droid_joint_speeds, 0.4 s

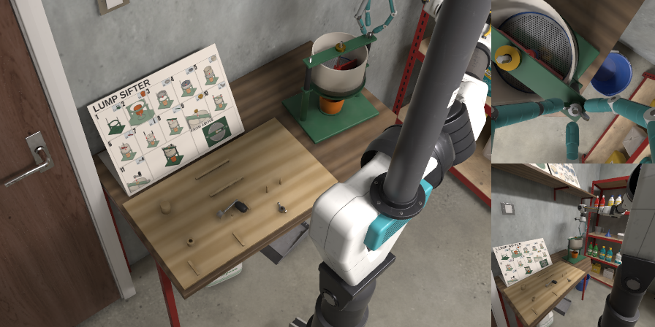R joints 56 70 -50 75 77 -95 94, 520 -657 305, 0 0 -100, -6 -100 0, 25, tips 0 -19 199, 16 12 200, -16 8 199. Torso joints 518. Base. Camera -273 545 1543, 44 -40 -81, -67 -74 0

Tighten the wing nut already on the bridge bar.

[0.11, 0.00, -0.14, -0.02, 0.04, 0.02, -2.17, 0.86, 0.000, 0.000, 0.000, 0.000, 0.000, 0.000, 0.000, 0.000, 0.000, -0.001, 0.000, 0.000, 0.000]
